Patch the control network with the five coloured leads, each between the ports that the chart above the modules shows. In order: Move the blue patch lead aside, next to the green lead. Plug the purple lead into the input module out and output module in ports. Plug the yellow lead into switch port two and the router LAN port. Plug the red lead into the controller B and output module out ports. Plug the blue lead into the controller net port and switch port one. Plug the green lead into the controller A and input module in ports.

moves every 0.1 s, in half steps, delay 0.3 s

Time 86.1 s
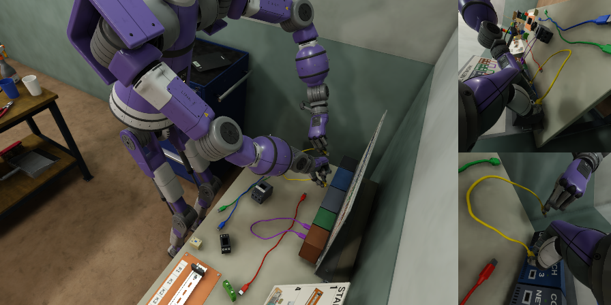C544 R590696419551582474553494585001t517536624i517558625m507545563r489543556e496617387 L596688453547582468553503585001t515465624i516442625m507455563r490457555e562586516

hold
hold
R503502493t499522491
hold
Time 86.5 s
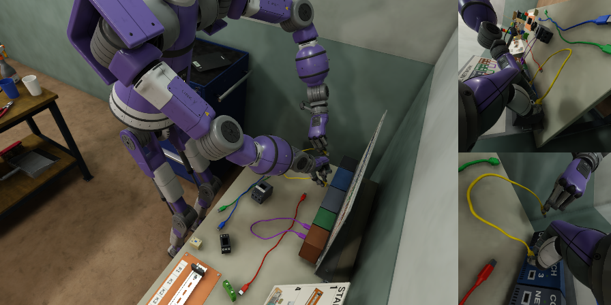C544 R590696419551582474553494585000t517536623i516558625m507545563r489543556e497616387 L596688453547582468553503585001t515465624i516442625m507455563r490457555e562586516

hold
hold
hold
R494502499t498521492i505477490
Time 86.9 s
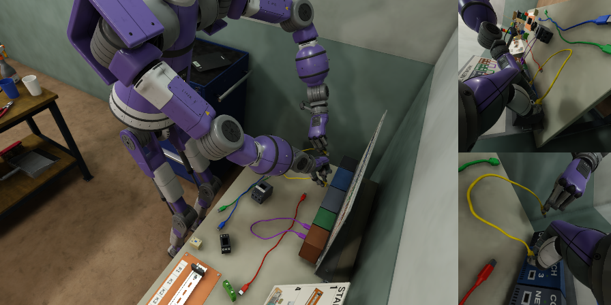C544 R590696419551582474553494585000t518536623i516558625m507545563r489543556e497616387 L596688453547582468553503585001t515465624i516442625m507455563r490457555e562586516

R488502503t497518493i504479491
R487500506t498516494i504481492
R490498506t501516495i503482493
R495500503t503514495i502483493
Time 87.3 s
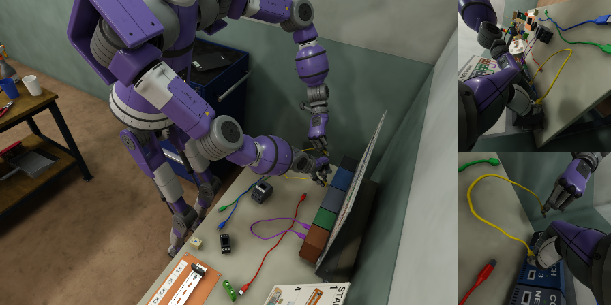C544 R590696419551582474553494585001t517536624i516558625m507545563r489543556e496617386 L596688453547582468553503585001t515465624i516442625m507455563r490457555e562586516

Rt505514496i501485494
hold
Rt505514496i502486495
hold
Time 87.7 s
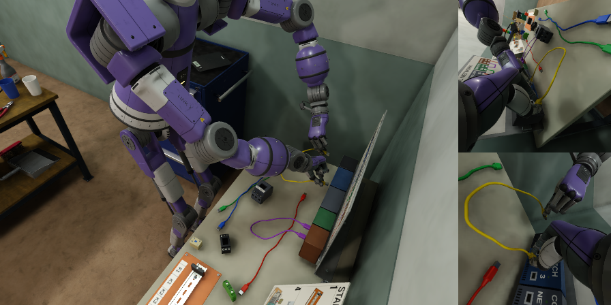C544 R588695420551582474553494585001t511535624i516557625m507545563r489543556e493619385 L596688453547582468553503585001t515465624i516442625m507455563r490457555e562586516

Rt505514495i501487495
hold
hold
hold
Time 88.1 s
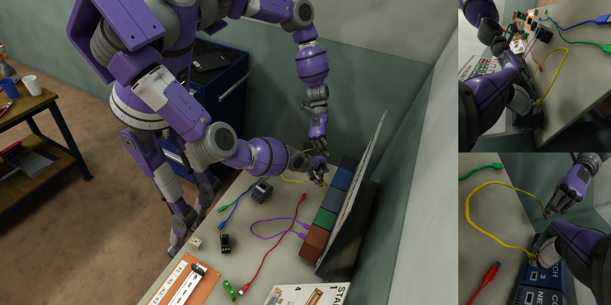C544 R588696420551582474553494585002t513535624i516557625m507545563r489543556e493619385 L596688453547582468553503585001t515465624i516442625m507455563r490457555e562586516

R499500503508510498500
R499502503514518496500
R501502497511514498500
R505498497
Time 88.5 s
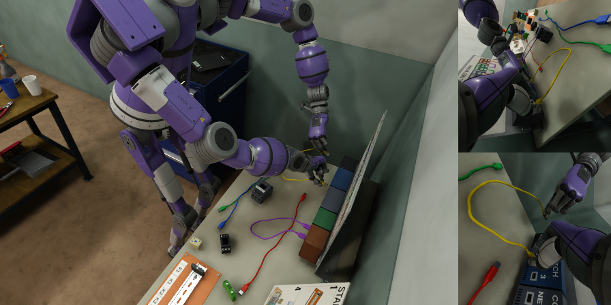C544 R588696420551582474553494585002t515535624i516557625m507545563r489543556e493619385 L596688453547582468553503585001t515465624i516442625m507455563r490457555e561586516

R507500496
R507500496
R505500497
R505500497
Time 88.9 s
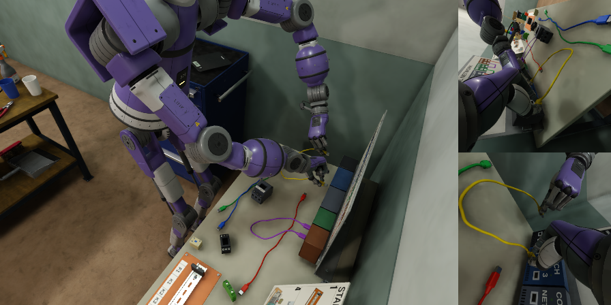C544 R588696420550583475560487579002t515535624i516557625m507545563r489543556e490623388 L596688453547582468553503585001t515465624i516442625m507455563r490457555e562586516

R505500497
R505500497
hold
hold
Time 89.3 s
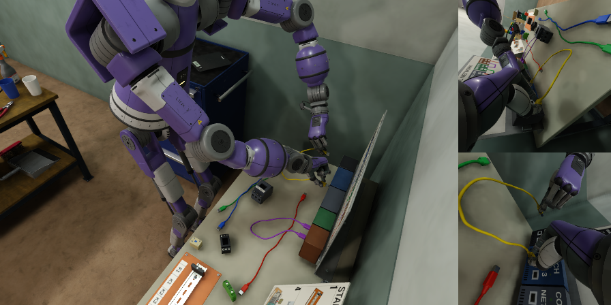C544 R589696420550583475560487579002t515535624i516557625m507545563r489543556e492622388 L596688453547582468553502585001t515465624i516442625m507455563r490457555e562586516

hold
R498498504489490505500
R495496508481482507500
R497498507484486505500
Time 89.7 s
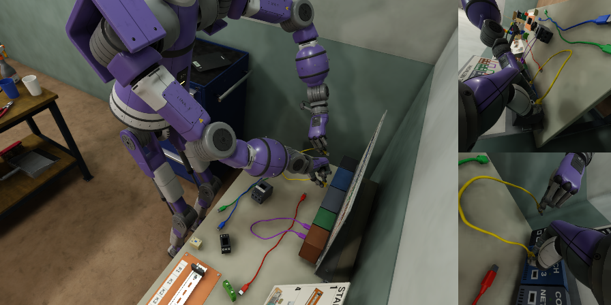C544 R590696419550583475560487579002t516535624i516558625m507545563r489543556e492621388 L596688453547582468553503585001t515465624i516442625m507455563r490457555e562586516

R497500502
R500500500
R502500499
R503500498
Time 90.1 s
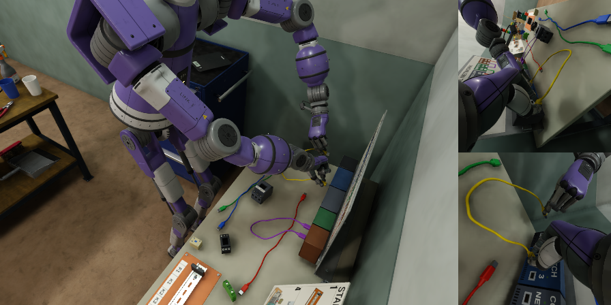C544 R589696420550582472553497585002t515535624i516558625m507545563r489543556e495618387 L596688453547582468553502585001t515465624i516442625m507455563r490457555e562586516

R505500497
R505500497
R505498497
hold
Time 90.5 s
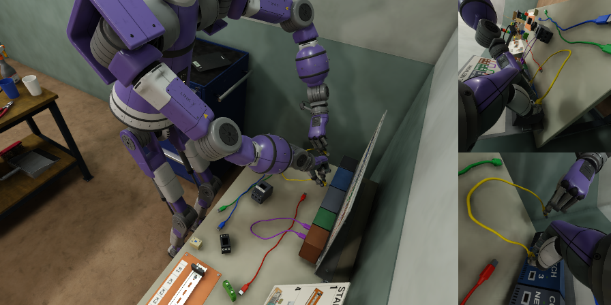C544 R589696420550582471553498585002t515535624i516558625m507545563r489543556e496617387 L596688453547582468553503585001t515465624i516442625m507455563r490457555e561586516

Rt501513496
hold
hold
hold
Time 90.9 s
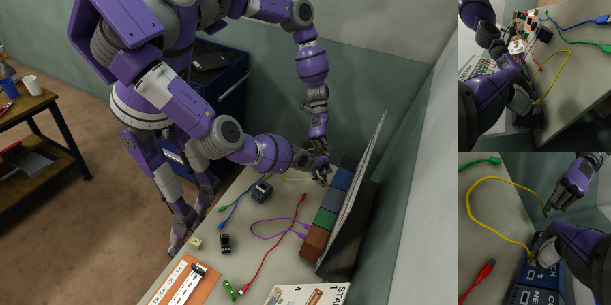C544 R590695419550582471553497585002t516535624i516558625m507545563r489543556e497616388 L596688453547582468553503585001t515465624i516442625m507455563r490457555e562586516

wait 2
Rt501517494i503484493
R501498497t502528488i505473487m500500501r500500501
R502498496t504534483i507468482
R506498494t504534483m499500500
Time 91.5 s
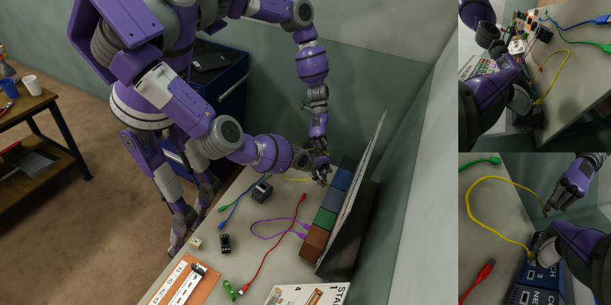C544 R590695419550582471553497585002t516534624i516557625m507545563r489543556e497616388 L596688453547582468553503585001t515465624i516442625m507455563r490457555e562586516

R507500493i506468482m500500499r500500499
R506500491
R506500491
R506500491
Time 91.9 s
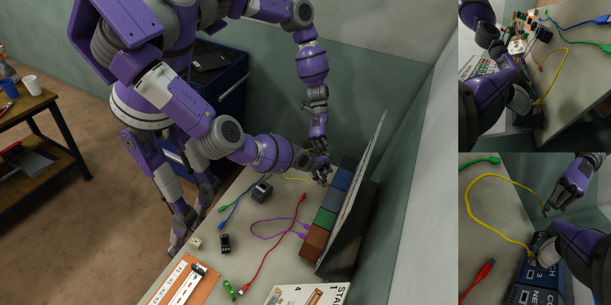C544 R591695419550582472553497585000t516536624i516557625m507545564r489543557e497616387 L596688453547582468553502585001t515465624i516442625m507455563r490457555e562586516

hold
R504502495
R502502496
hold
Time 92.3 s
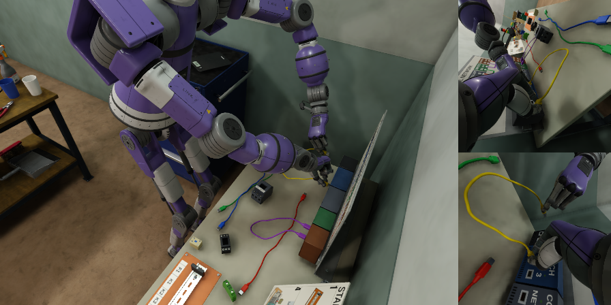C544 R591695419550582472553497585000t517536624i517557625m507545563r489543556e498615388 L596688453547582468553502585001t515465624i516442625m507455563r490457555e561586516

hold
R502500496
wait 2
R504500495
R506500491
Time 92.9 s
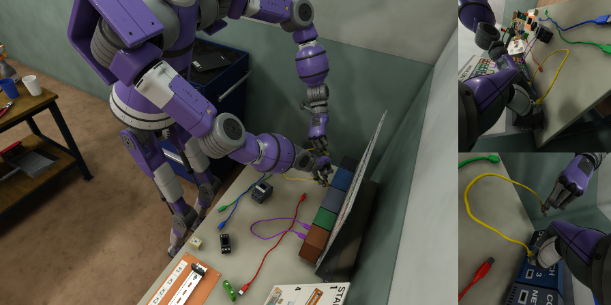C544 R591695419550582472553497585000t516536624i517557625m507545563r489543556e498615388 L596688453547582468553503585001t515465624i516442625m507455563r490457555e562586516

R510498487
R515498482500500500500
R517498478
R516498476e514484503
hold
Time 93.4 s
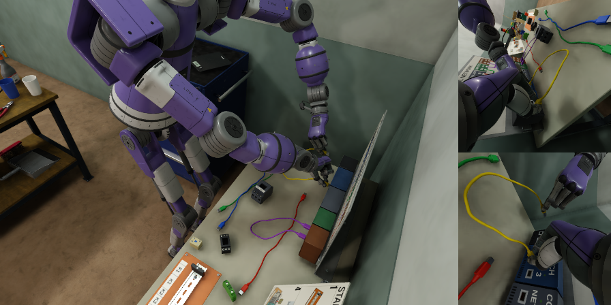C544 R591695418550582472553497585000t517536624i517557625m507545563r489543556e499614388 L596688453547582468553502585001t515465624i516442625m507455563r490457555e561586516

R507500484
R502502492
R500502493
hold
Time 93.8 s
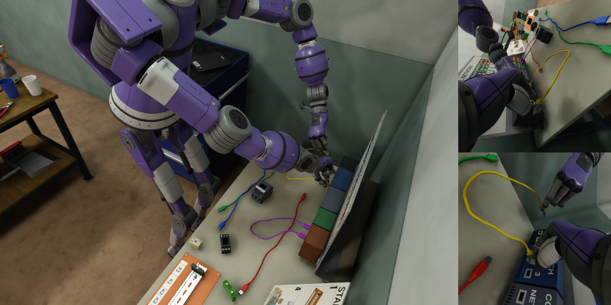C544 R592695418549583473552497585000t520536623i517557625m507545563r489543556e502611389 L595688453547582468553503585001t515465624i516442625m507455563r490457555e561586516

hold
hold
R500500500500500500500
hold
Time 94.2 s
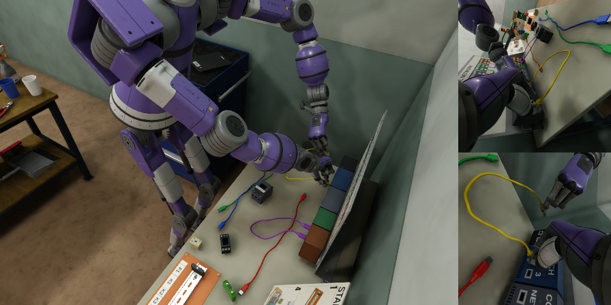C544 R592695418549582472552497585000t518537623i517558625m507545563r489543556e500614388 L596688453547582468553503585001t515465624i516442625m507455563r490457555e562586516

hold
hold
R500500500
hold
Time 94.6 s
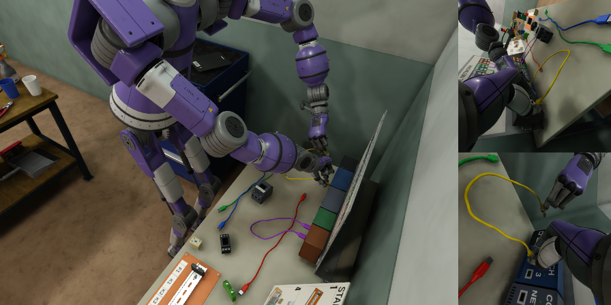C544 R592695419549582472552497585000t517536623i516558625m507545563r489543556e499614388 L596688452547582468553503585001t515465624i516442625m507455563r490457555e562586516

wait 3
Rt504532484
hold
hold
R500500500t503526488i505473486
Rt501511496i502489496
Rt500499500i500501500
Rt500499500i500501500
Rt500499500i500501500
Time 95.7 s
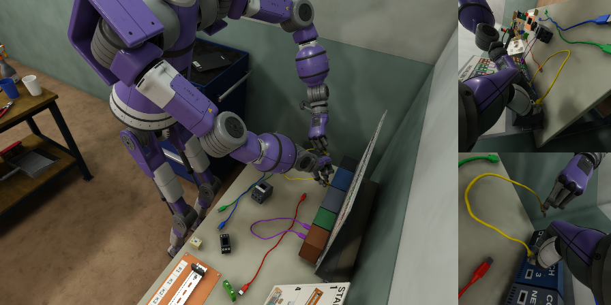C544 R592695419550582472552497585000t517536623i516558625m507545563r489543556e499615388 L596688453547582468553503585001t515465624i516442625m507455563r490457555e562586516

Rt500498500i500501500
Ri500501500
R494502501
R487504506499500498500
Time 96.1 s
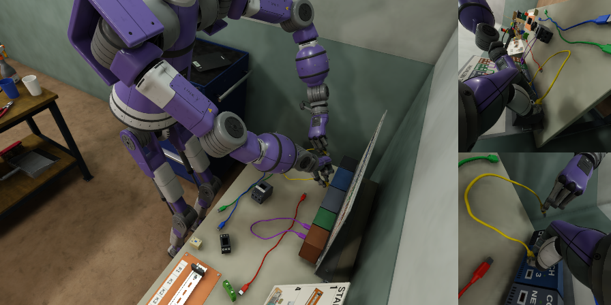C544 R592695419550582472552497585004t518534624i516560626m507545563r489543556e499615388 L596688453547582468553503585001t515465624i516442625m507455563r490457555e562586516

R480506510t499500500m500500502r500499502
R478506514i499501500m500501503r500498504
R485504509t498499501m500500505r501498506
Rm500498507r501498506
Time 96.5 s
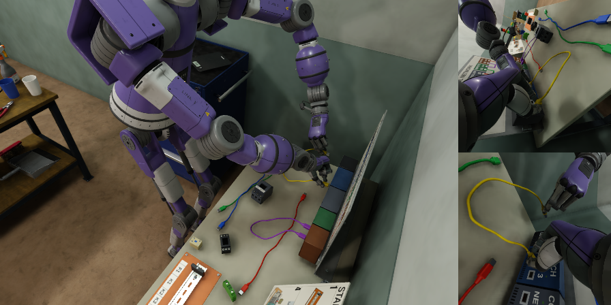C544 R590696420550582472552497585006t518532624i516561626m507545563r489543556e497616388 L596688453547582468553503585001t515465624i516442625m507455563r490457555e562586516

Rm499498506r500499506
Rt499500500m499501503r500500504
Rt499503500i500497500m500500504
Rt500502499i500498499m500500503
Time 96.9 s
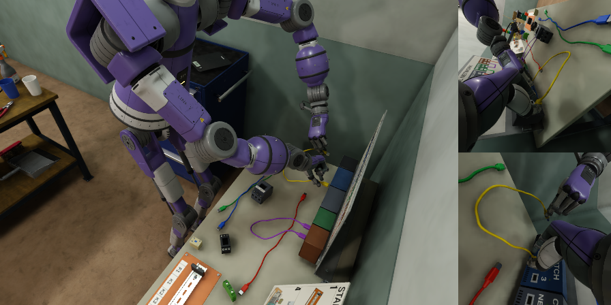C544 R587696421550582472552497585007t516531624i516562626m507544568r490540562e493620387 L596688453547582468553503585001t515465624i516442625m507455563r490457555e562586516

Rt501507498i501493498m500499501
Rt500504500i500496500m500500501
Rt500503499i500497499m500500499
Rt500507498i501493498m500500497r500500498
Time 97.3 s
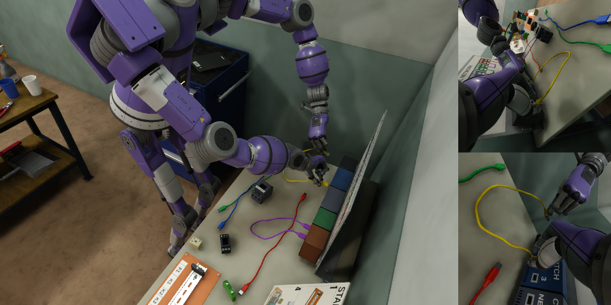C544 R587696421550582472552497585003t515534624i516559625m506544574r490540566e493620387 L596688453547582468553503585001t515465624i516442625m507455563r490457555e562586516

Rt501514495i502486495r500500497
Rm500500497
Rm500500497r500500497
Ri502488495m500500497r500500497
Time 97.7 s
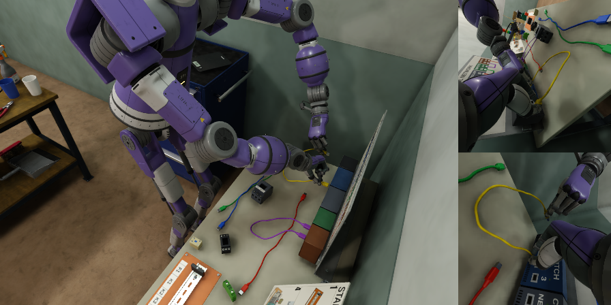C544 R587696421550582472552497585000t516538623i516555624m506544572r490540565e493620387 L596688453547582468553503585001t515465624i516442625m507455563r490457555e562586516

Rt501514495m500500497
R505500497m500500497r500501497
R509500492m500500497
R513500487t501513496m500500497r500501497
R517498482m500500497
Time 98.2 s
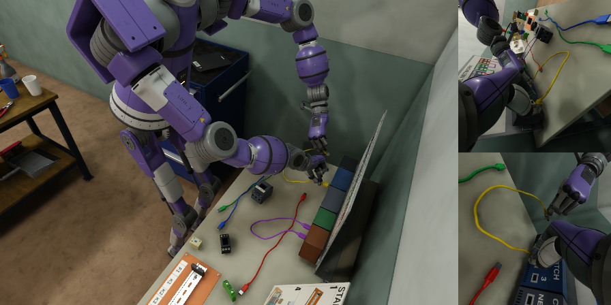C544 R587696421550582472552497585000t516538623i516554625m506544568r490540560e493620387 L596688453547582468553503585001t515465624i516442625m507455563r490457555e562586516

R518498480m500501498r500501498
R521496477t498512496i502490496
R519498477t496506498i501496499r500501500
Rt495504498i500498499m500500502r500500502
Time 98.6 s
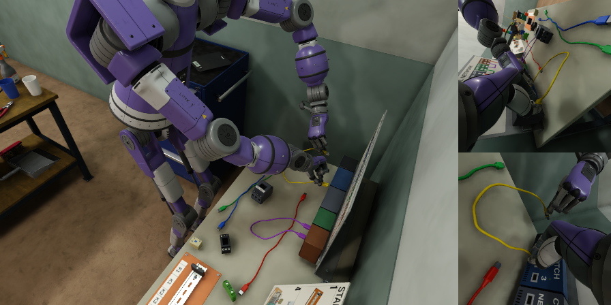C544 R588696420550582473552497585000t519538624i517553624m507544564r490542557e495618387 L595688453547582468553502585001t515465624i516442625m507455563r490457555e561586516

R507500481m500499503r500499503
R503504486
R501506494m500499503r500499502
R498504497
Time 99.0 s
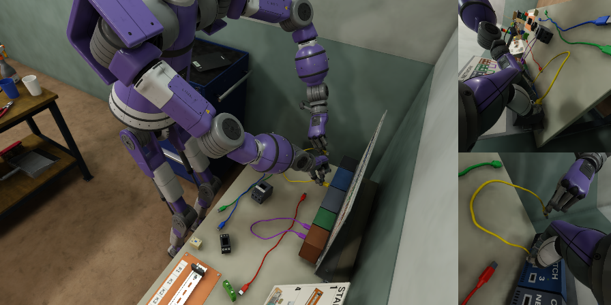C544 R590696420550582473552496586000t521538624i518553624m507545564r490542557e498616388 L595688453548582468553503585001t515465624i516442625m507455563r490457555e561586516

R498504497t496505499r500500501
Rr500500501
R501504497i501495499
hold
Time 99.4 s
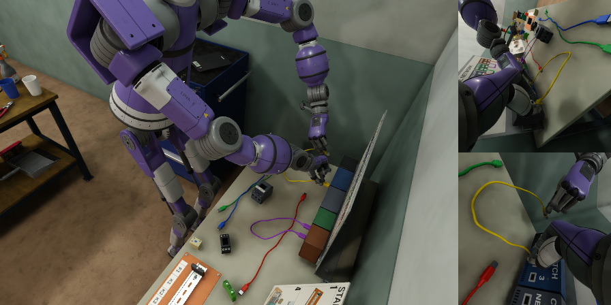C544 R589696420550582472552497585000t519538623i516555624m507543567r490541560e496618388 L596688453547582468553503585001t515465624i516442625m507455563r490457555e562586516

Rt498507498i501492498r500500499
R503502493t498508497i501491497
R507502489t499509497i502491497m500501499
R508502483
R512502478t497505498i501495498
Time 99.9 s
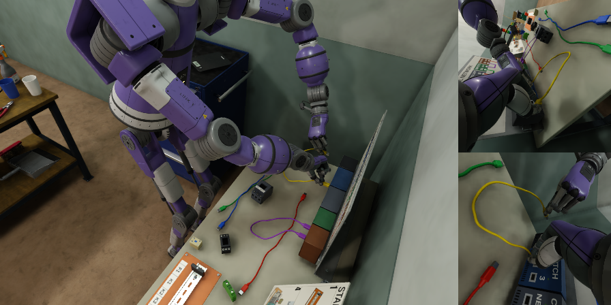C544 R589696420550582472552497585000t518539623i516555625m507543568r490541560e495618388 L596688453547582468553502585001t515465624i516442625m507455563r490457555e562586516

R515502474t496504499m500500501
R517502471t496505499r500500501
Rt496506498i500493498
Rt495508498i500492498
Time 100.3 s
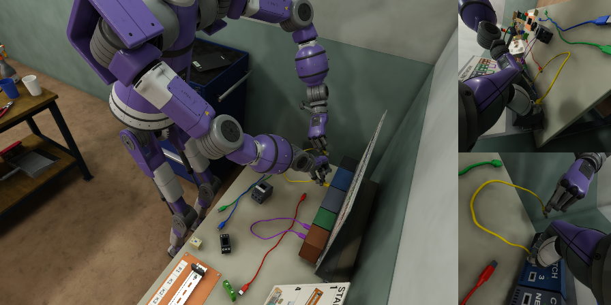C544 R590696420550582473552496585000t520539623i517555625m507544567r490541560e497616388 L595688453547582468553502585001t515465624i516442625m507455563r490457555e561586516

R514502473t495506499i500495499
Rt495506498
Rt495505498m500499501r500500501
hold
Rt495506498m500500501
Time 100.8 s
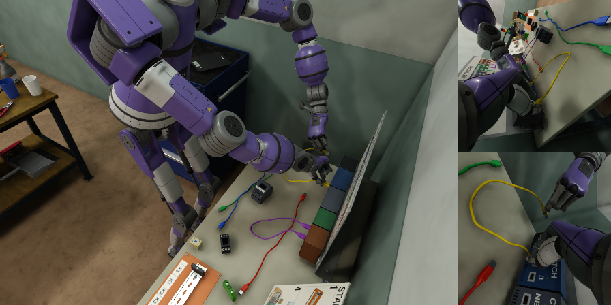C544 R590696420550583474551496586000t521538624i517554625m507544568r490541560e499614388 L595688453548582468553503585001t515465624i516442625m507455563r490457555e561586516

Rt495508498i500494498
R508504479t495509498i500493498m500500499r500500499
R503504486t495510497i500492497m500500499
R499506494
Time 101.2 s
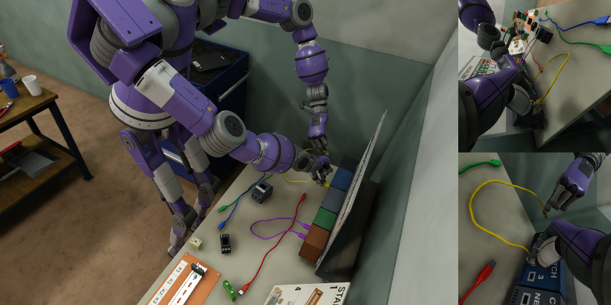C544 R590696420550583474552496586000t521538624i518554624m507544569r490541561e499614388 L595688453548582468553502585001t515465624i516442625m507455563r490457555e562586516

R497506499497502499500
R497506499t497505498i501495498
Rt498506498i501494498
Rt498508498i501493498m500500499
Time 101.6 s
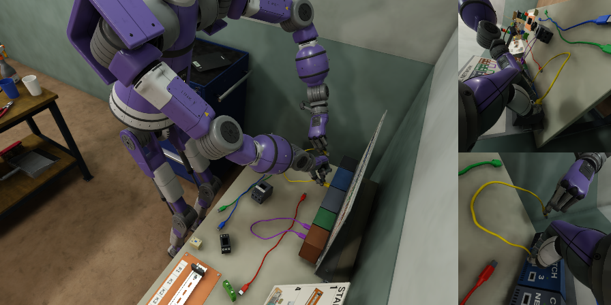C544 R590696420550582473552497585000t519538624i516554625m507544568r490541560e497617388 L596688453547582468553503585001t515465624i516442625m507455563r490457555e562586516

Rt499509497i502492497r500501499
R500500500t499510497i502491497m500500498r500501498
Rt499512496i502489496 Lt503487496
hold
Ri501488495m500501498r500500499
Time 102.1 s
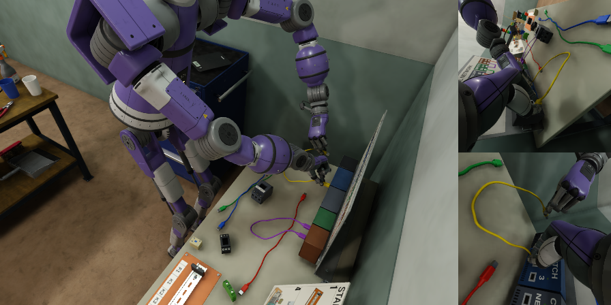C544 R589696420550582472552497585000t517538624i516554625m507544568r490541560e496618388 L596688453547582468553502585001t515465624i516442625m507455563r490457555e562586516

R500500500t499510497i501491497
Rt499506498i501495498m499500500
Rm500499502r500500501
hold
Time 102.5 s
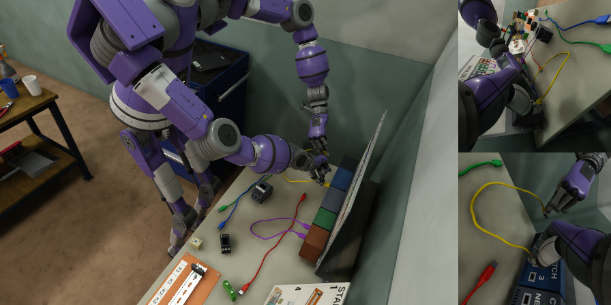C544 R589696420550582472553497585000t517539624i516554625m507544566r490542558e495618388 L596688453547582468553502585001t516465624i516442625m507455563r490457555e562586516

Rm500500502r500499502
R500502500t499505499i501495499m500500502r500499502
R499504498t498500500i500500499m500499503r500499504
Rt498495500i499506500m500500505r500499505
R501504497t498493500i499507500m500500505r500499505
Rt498493500i499507501m500500502
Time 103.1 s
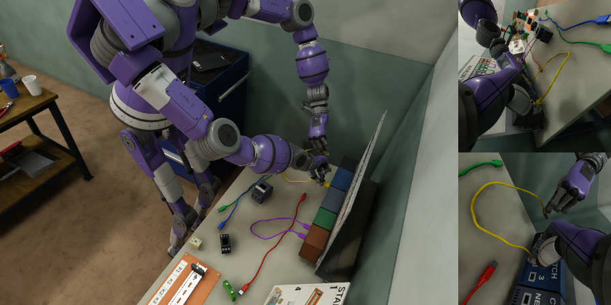C544 R589696420550582472553497585000t517538624i516555625m506544568r490541560e495618388 L596688453547582468553502585001t516465624i516442625m507455563r490457555e562586516

Rt499496500m500500502
Rt500499500i500501500
R498500501
R495494503 Lt501486496
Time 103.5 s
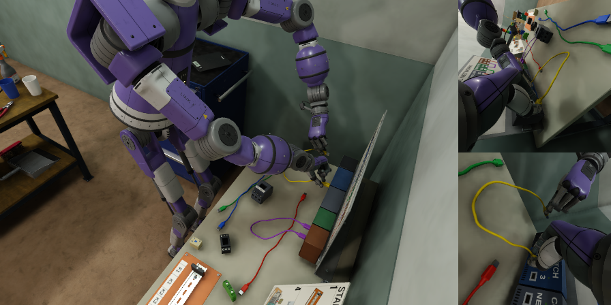C544 R589696420550582472553497585005t515532624i515561625m507544573r490540566e495618388 L596688453547582468553503585001t516465624i516442625m507455563r490457555e562586516

R490484506
R480472510
R467466511
R452462502500504500500 L496500493
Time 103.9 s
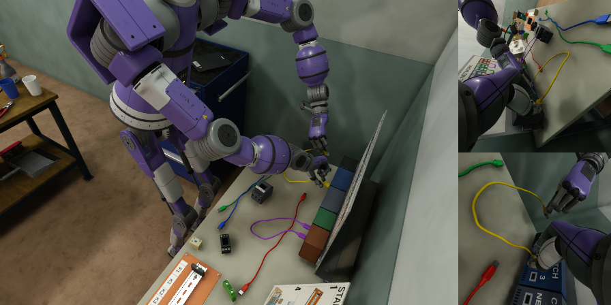C544 R589696420550582472552497585007t515531624i516562625m507544574r490540566e495619387 L596688453547582468553503585001t516465624i516442625m507455563r490457555e562586516

R436464480500512500500 L488502481
R432470455500522500500 L481502465e496514500
R439482432498530501500 L475504447e496518493
R445492419498534501500 L483510445e501522478
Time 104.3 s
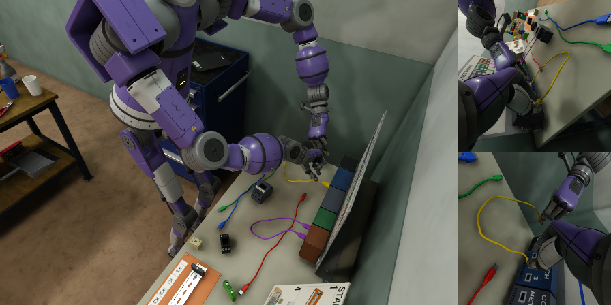C544 R582689422550582471553497584007t515531624i516562625m507544574r490540566e486624380 L596688452547582468553503585001t515465624i516442625m507455563r490457555e562586516

R446496416498534501500 L501520452e505524462
R446496416498534501500 L518524465e506524456
R447496418498534501500 L525524475e504522457
R446496416499534503500 L525520483e503518463
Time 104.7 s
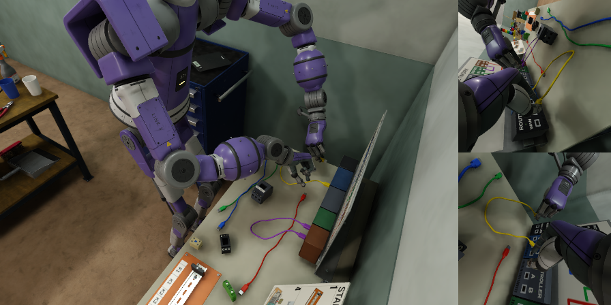C544 R568684408542582461570498572007t515531624i516562625m507544574r490540566e468630373 L591690442547582468553502585001t515465624i516442625m507455563r490457555e561590514

R448494415498534501500 L519512488e502512473
R450494418498534501500 L513506494e499506484
R455496431498530501500 Le499502494
R464496445498524501500 L502500499
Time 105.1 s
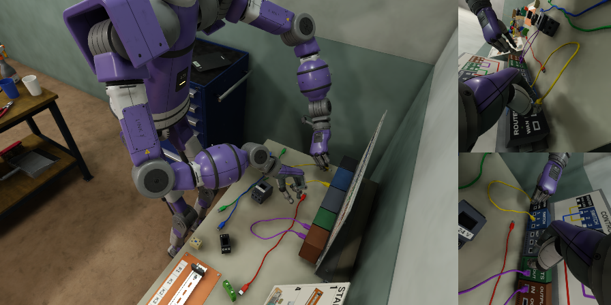C544 R556683390530582452585499552007t515531624i516562625m507544574r490540566e454632368 L596695436547582468553503585001t515465624i516442625m507455563r490457555e562594505

R473498460498516501500
R486500478500508500500
R496500490500504500500
hold
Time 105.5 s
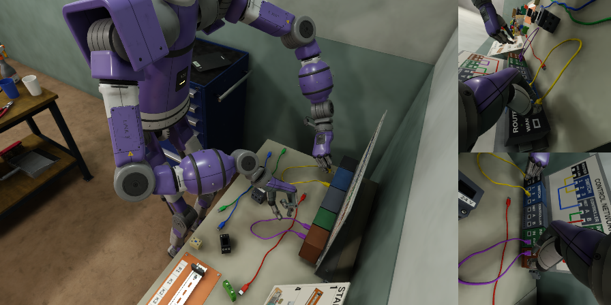C544 R546682375520582446594500534007t515531624i516562625m507544574r490540566e444631366 L598695436547582468553503585001t515465624i516442625m507455563r490457555e562595502

hold
L503500498500498500500
L506500499
L507500496
